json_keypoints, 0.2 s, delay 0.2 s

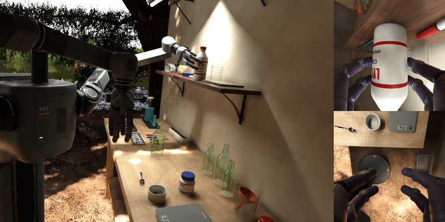R 414 60 1241, 0 -2 -100, 75 -67 1, 52, tips 22 -36 176, 22 36 176, -22 35 176, -22 -35 176. L 471 750 1525, 91 -8 -40, 8 100 0, 66, tips 22 43 175, 22 -42 175, -22 -41 175, -22 42 176. Camera 918 -629 1537, -41 89 -22, 89 44 11
{"right": {"points": [413.6, 61.7, 1360.6, 386.8, 83.8, 1240.2, 440.7, 35.6, 1241.1], "thumb": [22.2, -35.6, 175.9], "index": [22.1, 35.9, 176.1], "middle": [-22.1, 35.3, 176.0], "ring": [-22.1, -35.0, 176.0]}, "left": {"points": [361.1, 759.2, 1573.1, 474.1, 792.8, 1524.9, 467.0, 707.4, 1524.7], "thumb": [22.0, 42.8, 175.3], "index": [22.1, -42.1, 175.4], "middle": [-22.1, -40.5, 175.5], "ring": [-22.1, 41.9, 175.7]}}

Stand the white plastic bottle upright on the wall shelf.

{"right": {"points": [413.6, 61.4, 1360.8, 386.9, 83.5, 1240.4, 440.8, 35.3, 1241.3], "thumb": [22.3, -35.5, 176.0], "index": [22.1, 35.8, 176.1], "middle": [-22.1, 35.1, 175.9], "ring": [-22.1, -34.7, 176.1]}, "left": {"points": [359.3, 759.2, 1574.1, 472.6, 796.0, 1525.8, 464.9, 704.0, 1525.7], "thumb": [22.1, 46.8, 175.6], "index": [22.1, -46.4, 175.9], "middle": [-22.1, -43.0, 175.8], "ring": [-22.1, 45.9, 176.1]}}
